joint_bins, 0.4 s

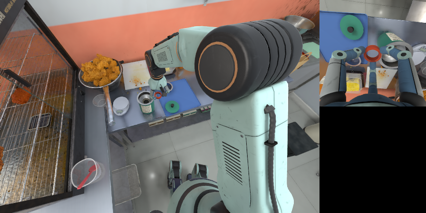R joints -32 31 91 -8 50 -54, 440 282 155, 0 -1 -100, 0 100 -1, 39, tips 0 -28 146, 24 13 146, -23 14 146. Torso joints 198. Camera 42 218 723, 49 6 -87, 13 -99 0

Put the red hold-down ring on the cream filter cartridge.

106 145 103 125 138 151 43 128 128 128 128 128 128 128 128 128 128
